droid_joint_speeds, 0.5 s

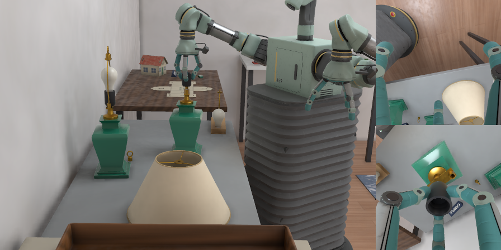R joints 119 37 -99 102 -105 115 -146, 466 -175 1040, 0 0 -100, 99 -15 0, 30, tips 0 -22 146, 20 11 146, -21 13 146. L joints 123 85 -87 122 -140 163 46, 289 438 1037, 0 0 -100, 22 97 0, 142, tips 0 82 147, 71 -41 147, -71 -41 147. Torso joints 276. Base. Camera 1380 1426 1421, -47 -83 -30, -87 50 1

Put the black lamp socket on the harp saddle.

[-0.03, 0.02, 0.01, 0.06, -0.02, -0.05, 0.04, 0.89, 0.000, 0.000, 0.000, 0.000, 0.000, 0.000, -0.001, -0.003, 0.000, 0.00, 0.00, 0.00, 0.00, 0.00, 0.00, 0.00, 0.00, 0.000, 0.000, 0.000, 0.000, 0.000, 0.000, 0.000, 0.000, 0.000, 0.000, 0.000, 0.000, 0.000]
